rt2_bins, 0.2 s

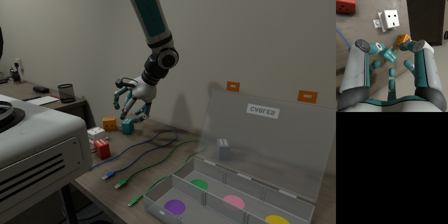R 539 202 854, -14 59 -79, 95 30 6, 65, tips 0 -40 147, 39 -12 146, 24 33 146, -24 32 146, -38 -12 146. Base. Camera 14 -338 1120, 77 54 -35, 56 -83 -4

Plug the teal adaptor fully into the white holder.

0 126 125 125 144 119 164 151 128 128 128 128 128 128 128 128 128 128 128 128 128 128 128 128 128 128
